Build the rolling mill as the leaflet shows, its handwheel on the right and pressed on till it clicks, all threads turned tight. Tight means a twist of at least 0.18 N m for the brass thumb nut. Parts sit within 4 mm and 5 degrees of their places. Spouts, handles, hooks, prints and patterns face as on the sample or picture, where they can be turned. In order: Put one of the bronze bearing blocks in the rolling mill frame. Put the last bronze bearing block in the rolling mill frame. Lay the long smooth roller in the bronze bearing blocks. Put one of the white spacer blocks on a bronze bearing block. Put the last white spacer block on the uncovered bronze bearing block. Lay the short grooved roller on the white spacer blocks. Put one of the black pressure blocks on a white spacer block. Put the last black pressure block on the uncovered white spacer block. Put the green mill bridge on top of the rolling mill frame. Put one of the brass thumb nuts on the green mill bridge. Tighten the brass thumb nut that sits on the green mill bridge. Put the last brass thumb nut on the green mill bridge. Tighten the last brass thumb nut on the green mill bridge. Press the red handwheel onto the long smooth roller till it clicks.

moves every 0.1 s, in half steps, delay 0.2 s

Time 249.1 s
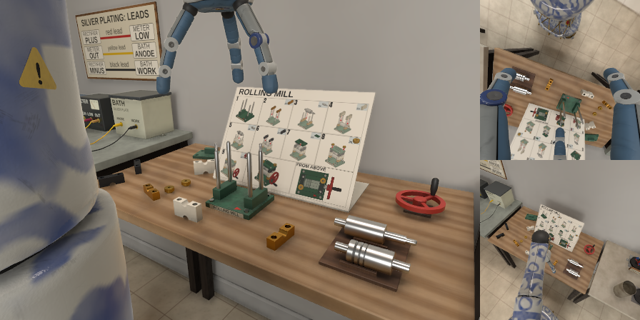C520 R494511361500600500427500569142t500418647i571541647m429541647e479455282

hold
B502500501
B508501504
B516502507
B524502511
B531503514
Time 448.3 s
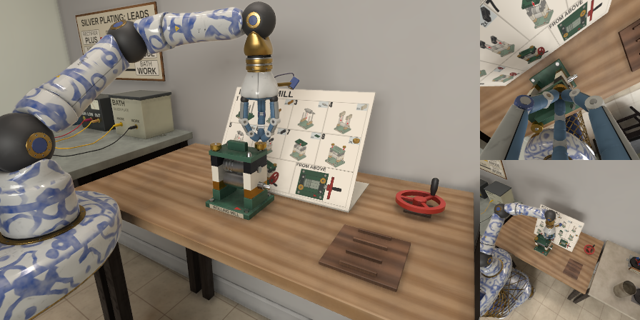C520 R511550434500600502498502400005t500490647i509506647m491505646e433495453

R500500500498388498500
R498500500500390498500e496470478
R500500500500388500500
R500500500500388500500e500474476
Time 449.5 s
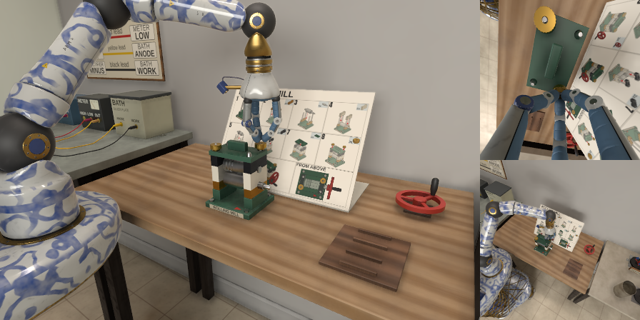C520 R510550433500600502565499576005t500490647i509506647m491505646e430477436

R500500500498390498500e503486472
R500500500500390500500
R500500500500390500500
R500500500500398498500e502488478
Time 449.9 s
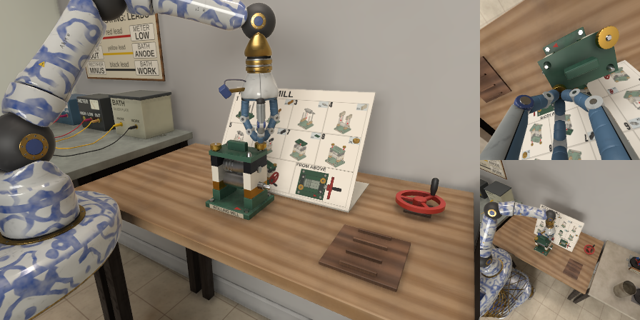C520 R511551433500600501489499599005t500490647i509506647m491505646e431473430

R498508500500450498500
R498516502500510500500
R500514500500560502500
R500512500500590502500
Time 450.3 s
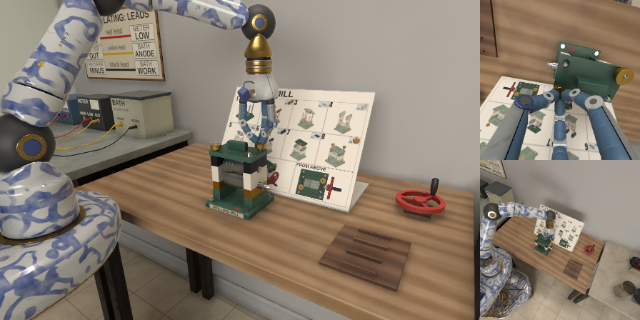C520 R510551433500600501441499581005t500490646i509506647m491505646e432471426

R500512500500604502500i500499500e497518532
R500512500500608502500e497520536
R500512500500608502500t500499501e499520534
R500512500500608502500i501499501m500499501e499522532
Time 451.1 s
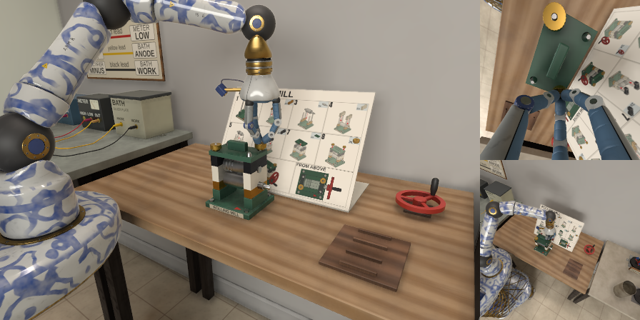C520 R511552433500600501571499570004t500490646i509505647m491506646e431477436

R498512500500606502500e501528532
R498512500500606502500e503530532
R498512500500608502500e505532532
R498512500500608502500t500498501e505532530
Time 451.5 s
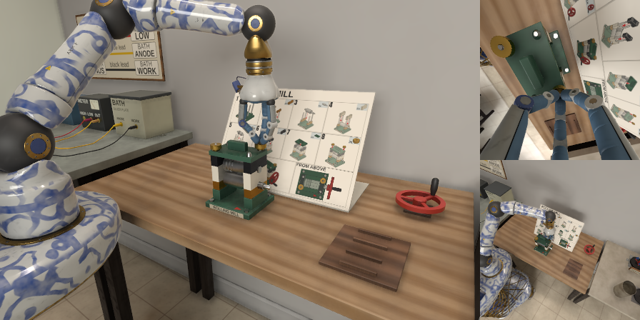C520 R511552433500600501600500502004t500490646i509505647m492505646e430481442

R498512500500608502500e505532528
R500512502500608502500t500497501i500501500m498499501e507534526
R500512502500608502500e506534524
R500510502502606502500i499501500e506534524
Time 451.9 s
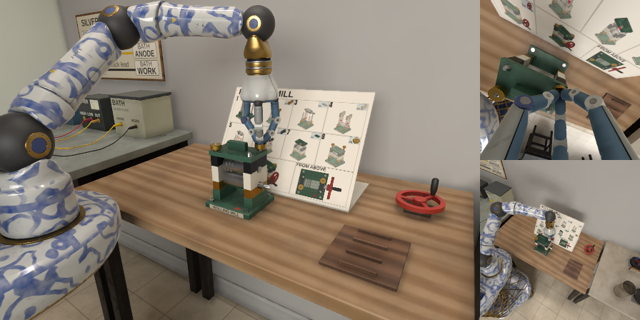C520 R511552433501600501573500431004t500490646i510504647m492505646e431487448

R500510502502608502500e506534522
R500510502500608502500e506534520
R500510502500606502500i500502501m497500501e506534520
R502510502500608502500t500498502e506534518
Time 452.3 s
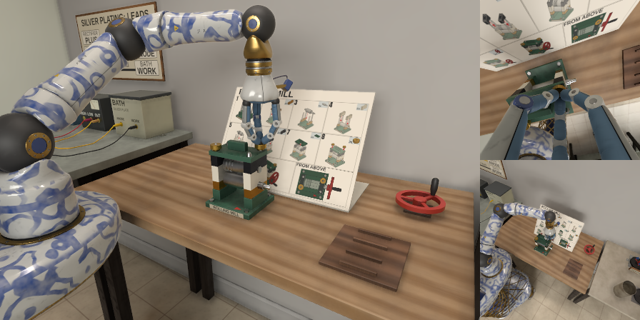C520 R510552433500600501505501400004t500489646i509504646m492505646e432494452

R502510502500606502500i500502501e506532516
R502508502500604500500e506528514
R502498502500582500500e504520510
R502488500500552500500
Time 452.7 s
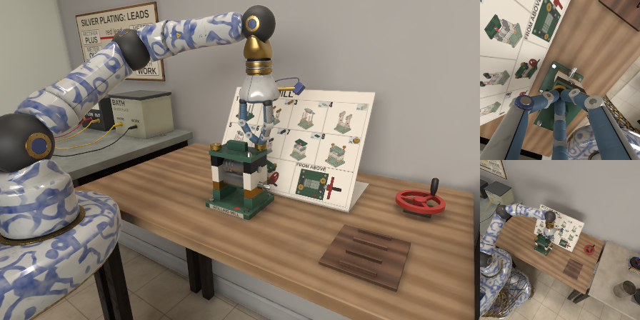C520 R510552433500600501434501425004t500490647i508505646m491505646e434499455

R502488500500528500500m500500501
Rt500501499i500499500m501500500
Rt500502498
hold
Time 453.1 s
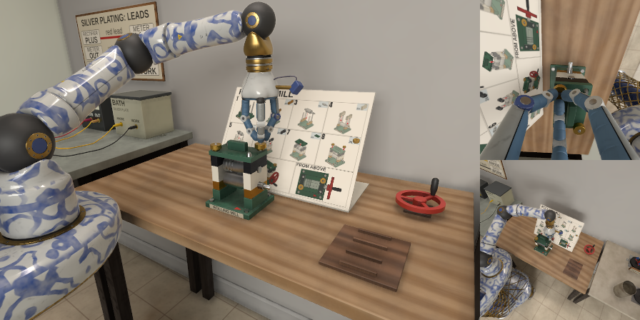C520 R511550433500600501413501451007t500487648i509506647m489505648e434502456

R498500500500492500500m501500499
R498500500500454500500
R500500500500414500500e496480490
R502500500500394498500
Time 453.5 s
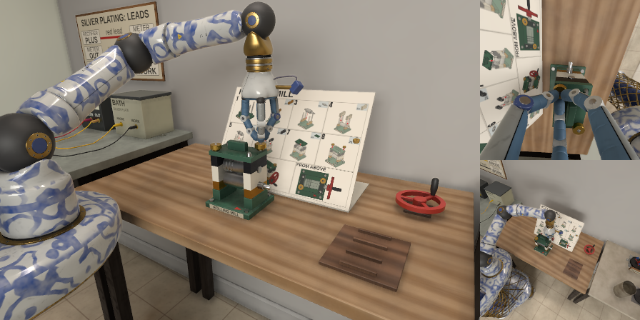C520 R510550433500600501416500446005t500490646i509505647m491505647e434502456

R500500500500390498500e494474488
R498500500500390498500
R500500500500388498500
R500500500500388498500e494472482
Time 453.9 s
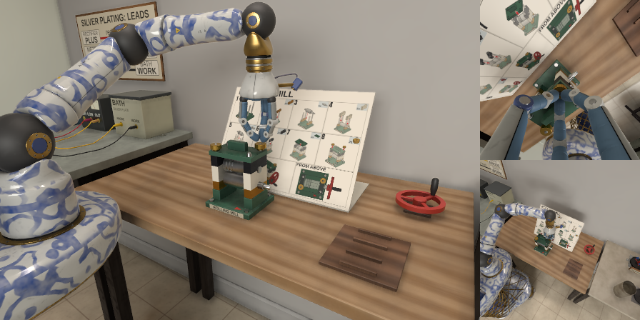C520 R510550433500600501477501403005t500490646i509505647m491505646e433496453

R500500498498388498500
R500500500498388498500
R500500500500388500500e498470476
R500500500500390500500
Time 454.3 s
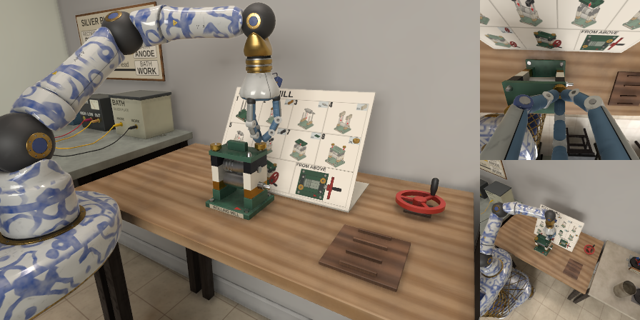C520 R511551433500600501555501417005t500490646i509505647m491505646e431490450

R500500500500388498500e498474476
R498500500500388498500
R498500500500390500500
R500500500500390500500e499474472
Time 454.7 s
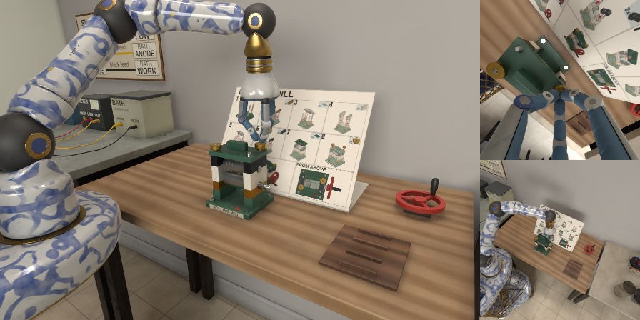C520 R511551433500600502599500484005t500490646i509505647m491505646e431484444

R500500500500388498500
R500500500500390498500
R500500500500388498500e501480472
R500500500500390498500
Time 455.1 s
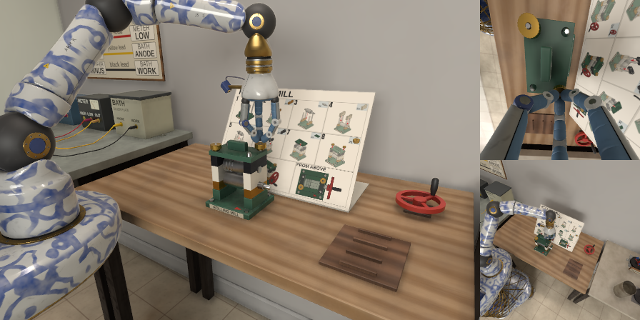C520 R510551433500600502579499561005t500490646i509505647m491505646e430478438

R500500502500388498500
R500498500500390498500e503486472
R500500500500390498500
R500500502500390498500
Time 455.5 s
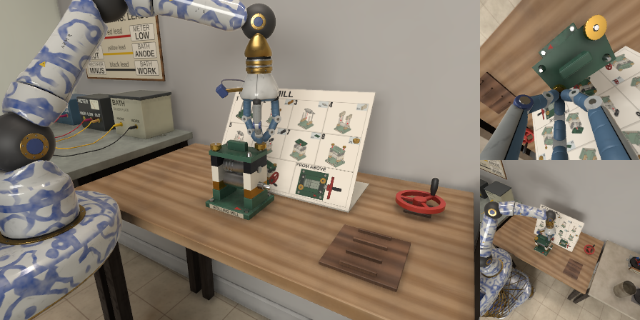C520 R511551433500600502509498600005t500490646i509505647m491505646e431473431

R500500500500398498500
R500510500500450500500
R500518500500510500500e502506512
R500514500500562500500e499512526
